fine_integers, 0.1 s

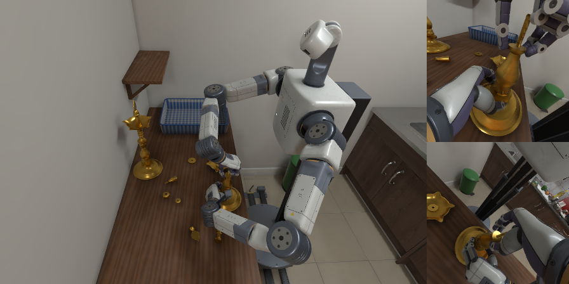R 346 102 976, -1 -1 -100, -96 -27 1, 27, tips 15 22 125, 24 64 126, 7 64 126, -10 41 66, -22 39 59. L 352 109 851, -63 -45 -64, -50 86 -11, 39, tips 14 -20 124, 24 -78 125, 6 -72 125, -10 -43 56, -22 -42 51. Base. Camera 476 770 1721, -6 -76 -64, -100 5 4
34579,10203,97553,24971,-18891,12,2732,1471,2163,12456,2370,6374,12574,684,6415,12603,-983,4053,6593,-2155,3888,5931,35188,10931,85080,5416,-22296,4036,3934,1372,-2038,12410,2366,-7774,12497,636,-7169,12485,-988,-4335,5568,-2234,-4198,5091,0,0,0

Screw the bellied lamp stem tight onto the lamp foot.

34656,10177,97545,20245,-23947,-23,2398,1492,2148,12444,2371,5715,12532,673,6391,12580,-987,4060,6563,-2153,3931,5915,35197,10793,85054,5464,-22297,3946,2389,1871,-5040,11510,2216,-6219,12130,528,-5542,11883,-996,-4348,5552,-2205,-4201,5085,0,10,-1
